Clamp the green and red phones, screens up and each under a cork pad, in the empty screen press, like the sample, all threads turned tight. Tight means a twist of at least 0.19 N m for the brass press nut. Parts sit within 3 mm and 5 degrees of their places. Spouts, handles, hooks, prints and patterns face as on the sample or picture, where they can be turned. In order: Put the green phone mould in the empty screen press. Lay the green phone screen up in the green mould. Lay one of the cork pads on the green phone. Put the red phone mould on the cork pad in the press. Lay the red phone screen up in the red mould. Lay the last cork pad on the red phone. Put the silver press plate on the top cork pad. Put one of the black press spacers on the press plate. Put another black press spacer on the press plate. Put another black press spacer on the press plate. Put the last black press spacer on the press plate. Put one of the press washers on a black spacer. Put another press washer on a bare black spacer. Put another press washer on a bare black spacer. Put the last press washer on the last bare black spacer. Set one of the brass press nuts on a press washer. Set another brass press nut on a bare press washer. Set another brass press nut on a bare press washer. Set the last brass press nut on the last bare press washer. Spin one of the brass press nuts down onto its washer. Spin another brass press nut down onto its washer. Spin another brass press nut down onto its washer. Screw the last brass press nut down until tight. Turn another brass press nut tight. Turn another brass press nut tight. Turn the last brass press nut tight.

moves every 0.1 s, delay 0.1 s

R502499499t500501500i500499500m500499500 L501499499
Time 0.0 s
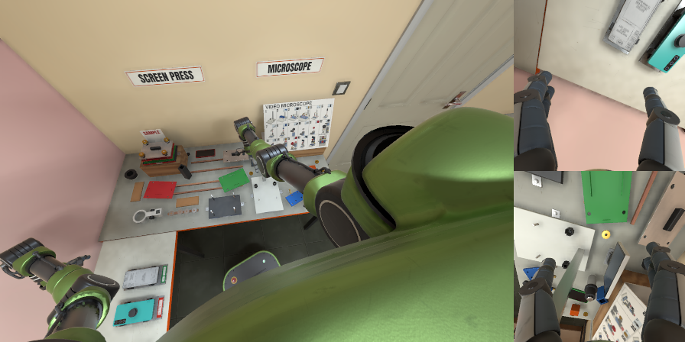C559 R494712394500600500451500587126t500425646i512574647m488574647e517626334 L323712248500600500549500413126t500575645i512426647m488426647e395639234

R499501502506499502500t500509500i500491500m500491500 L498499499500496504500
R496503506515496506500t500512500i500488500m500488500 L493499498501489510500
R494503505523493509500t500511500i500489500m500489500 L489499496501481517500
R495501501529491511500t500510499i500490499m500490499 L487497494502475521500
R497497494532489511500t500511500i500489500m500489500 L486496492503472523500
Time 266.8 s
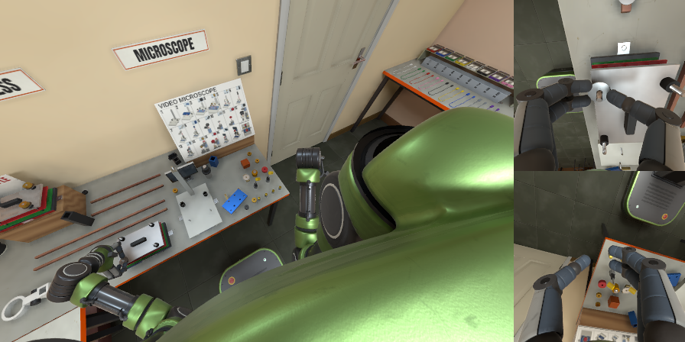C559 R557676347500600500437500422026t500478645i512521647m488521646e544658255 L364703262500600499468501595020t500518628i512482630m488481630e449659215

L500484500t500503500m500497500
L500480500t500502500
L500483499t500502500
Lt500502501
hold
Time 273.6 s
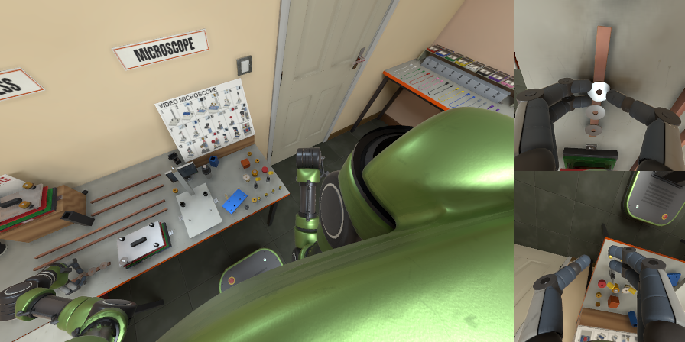C559 R557675346500600500437500422026t500478645i512521647m488521646e544658255 L314720249500600500451500587017t500517629i512483630m488483630e406649221

L501495500
L501493500
L501491500
hold
hold
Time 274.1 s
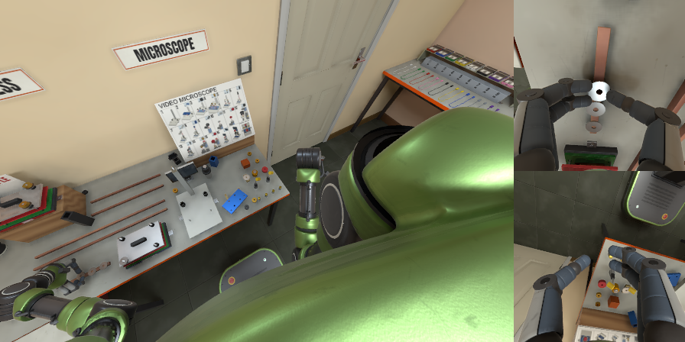C559 R557675346500600500437500422026t500478645i512521647m488521646e544658255 L314718249500600500451500587017t500517629i512483630m488483630e407649221

L501497499
hold
hold
hold
L507489506500503501500
L516478514500505501500
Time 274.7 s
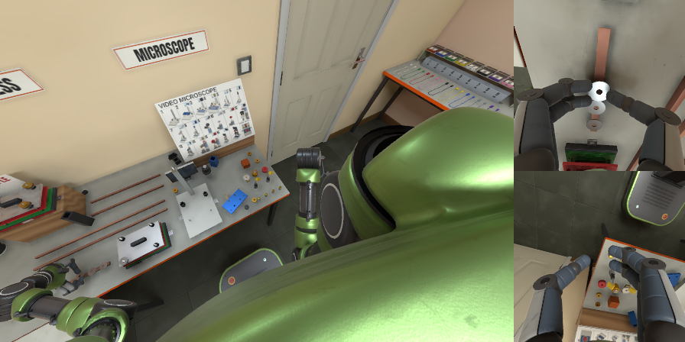C559 R557675346500600500437500422026t500478645i512521647m488521646e544658255 L314717249500600500452500588017t500517629i512483630m488483630e407649221

L528469526500510500500
L540465535500514500500
L547464542500519500500
L552465546500522500500
L554465548500524499500
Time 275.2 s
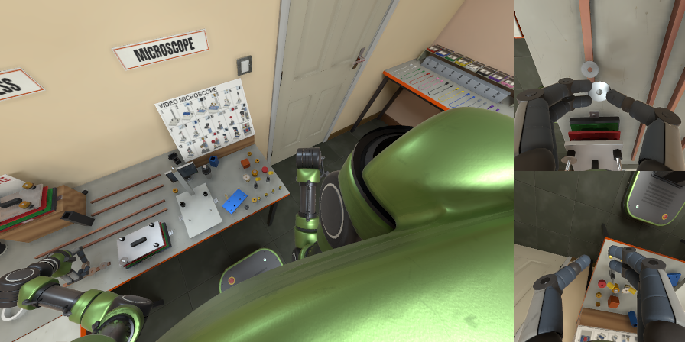C559 R557675346500600500437500422026t500478645i512521647m488521646e544658255 L326706260499600500466500594017t500517629i512483630m488483630e415652223

L554467548500524499500
L553471547500522499500
L550478544500519499500
L541491536501514499500
L530503526501510499500
